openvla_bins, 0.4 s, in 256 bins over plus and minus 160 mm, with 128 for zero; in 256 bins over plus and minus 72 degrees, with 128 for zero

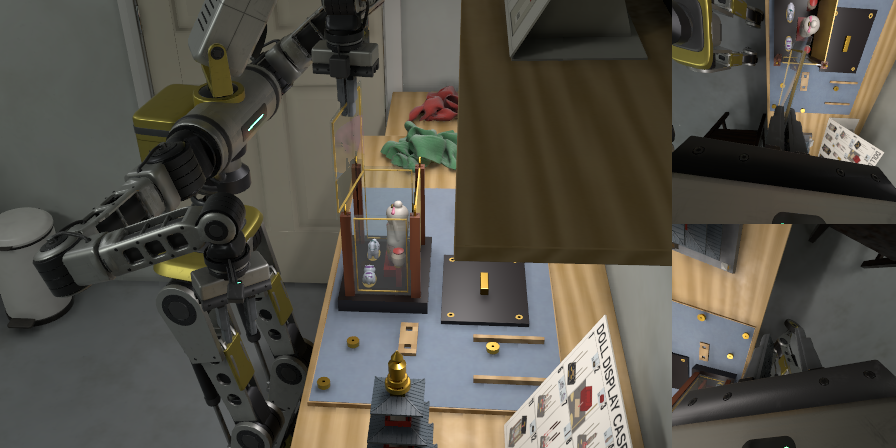R -153 167 1396, 6 84 54, -89 29 -34, 31. L 22 -212 1619, 6 85 52, 95 11 -29, 3. Base. Camera 1186, -6 -84 -54

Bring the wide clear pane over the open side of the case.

128 128 128 128 128 128 71 125 143 135 131 146 139 1 128 128 128
